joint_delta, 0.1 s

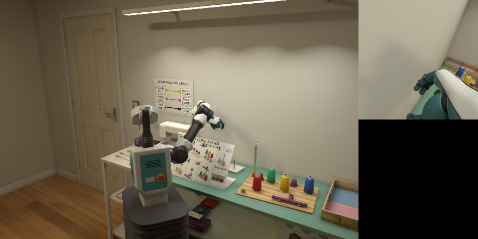R joints -15 137 63 -95 85 -54, 468 -662 276, 21 -45 -87, -65 -73 22, 47, tips 15 16 125, 24 77 126, 6 77 125, -10 40 66, -22 40 60. Torso joints 191. Base. Camera -1420 339 912, 91 -33 -26, -34 -94 -2

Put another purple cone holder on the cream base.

R500500500500500501499t500499500i500501500m500501500r500500499l500500500 B500500500
